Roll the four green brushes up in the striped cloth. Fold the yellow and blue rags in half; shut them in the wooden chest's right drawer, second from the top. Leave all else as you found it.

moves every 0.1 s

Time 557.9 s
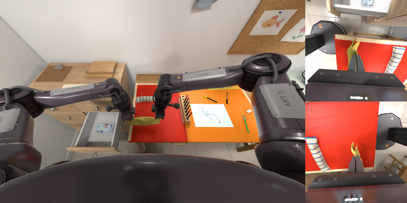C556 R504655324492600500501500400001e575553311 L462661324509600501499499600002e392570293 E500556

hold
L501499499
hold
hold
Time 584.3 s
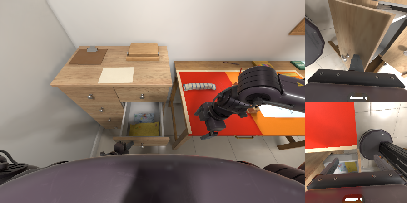C556 R553623298489599500501500400110e624545264 L464676291544564563499430571000e374586251 E500556

L499500528
L499500528
L499500528
L499500529
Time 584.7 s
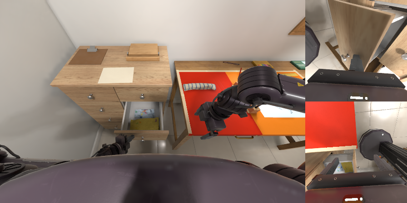C556 R553623298489599500501500400110e624545264 L464676301545564563499430571000e374585254 E500556

L499500529
L499500529
L499500528
L498500528
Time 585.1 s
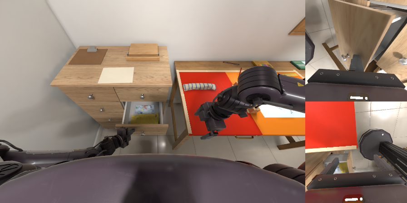C556 R553623298489599500501500400110e624545264 L464676312545564563499430571000e374585257 E500556

L498500528
L498500528
L498500528e504500513
L498500528
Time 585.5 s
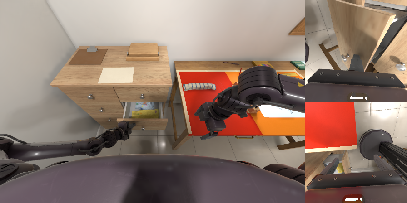C556 R553623298489599500501500400110e624545264 L464676322545564563499430571000e375585260 E500556

L498500529
L498500528
L498500528
L498500528
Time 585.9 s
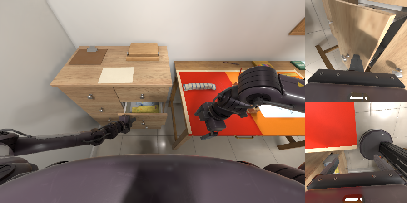C556 R553623298489599500501500400110e624545264 L464676333545564563500430571000e377585264 E500556

L498500528
L498500528
L497500526
L497500523
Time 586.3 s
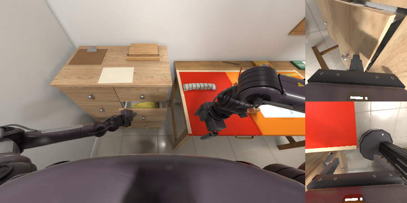C556 R553623298489599500501500400110e624545263 L464676342545564563500430571000e379586268 E500556

L497500521
L497500519
L497500516
L497500514
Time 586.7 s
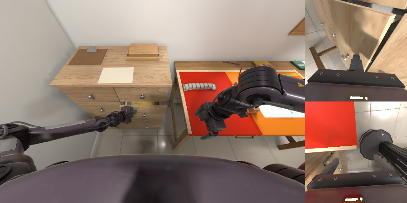C556 R553623298489599500501500400110e624545263 L464676348545564563500430571000e381587271 E500556

L497500513
L497500513
L497500512
L497500511
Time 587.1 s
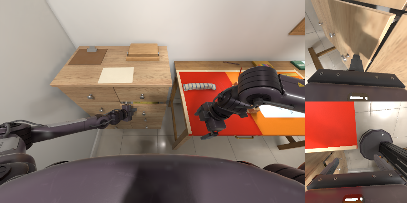C556 R553623298489599500501500400110e624545263 L464676352545564563500430571000e382587272 E500556

L497500509
L497500508e503499506
hold
hold
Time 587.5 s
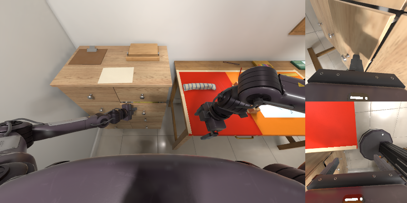C556 R553623298489599500501500400110e624545263 L464676353545564563500430571000e382587273 E500556

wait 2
L497500506
L497500508
L497500510
L497500510
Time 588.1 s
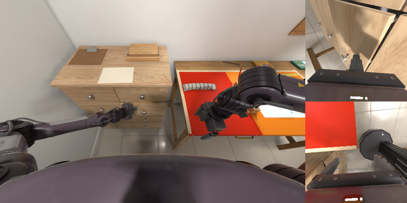C556 R553623298489599500501500400110e624545263 L464676355545564563500430571000e383587274 E500556

L497500509
L497500509
L497500509
L497500509
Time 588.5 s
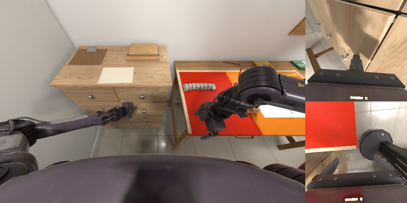C556 R553623298489599500501500400110e624545263 L464676356545564563500430571000e383587275 E500556

L497500509
L497500509
L497500509
L497500509
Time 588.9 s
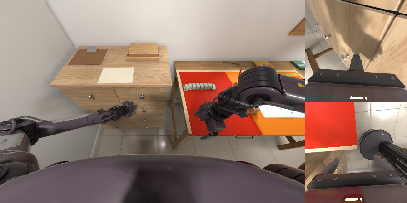C556 R553623298489599500501500400110e624545263 L464676359545563563500430571000e384588276 E500556

L497500508
L497500508
L497500508
L497500509
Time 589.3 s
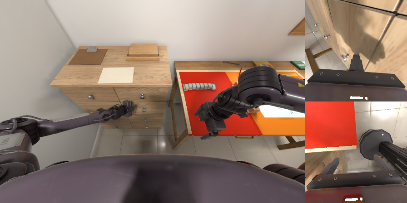C556 R553623298489599500501500400110e624545263 L464676360545564563500430571000e385588277 E500556

L497500511
L497500513
L498500500501499500500
hold
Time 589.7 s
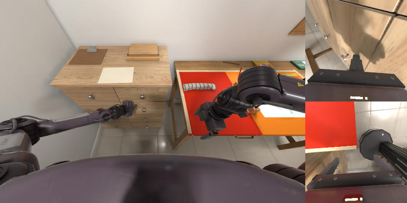C556 R553623298489599500501500400110e623545263 L464676359545564563500430571000e385588276 E500556

hold
hold
hold
hold
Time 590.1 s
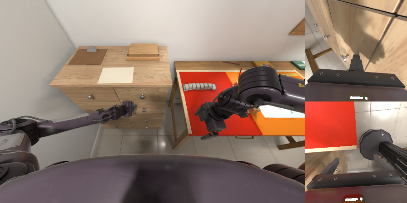C556 R553623297489599500501500400110e624545263 L464676359545563563499430571000e385588276 E500556

L497499496
L496497490501499501500
L496495481
L495494477500500500500
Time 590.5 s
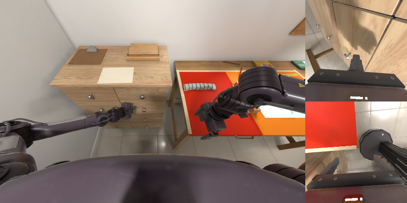C556 R553623297489599500501500400110e624545262 L462675354544563564499429571000e382587273 E500556

L493493475
L493493475500500499540
L491491475500500500540
L488490474500500500540
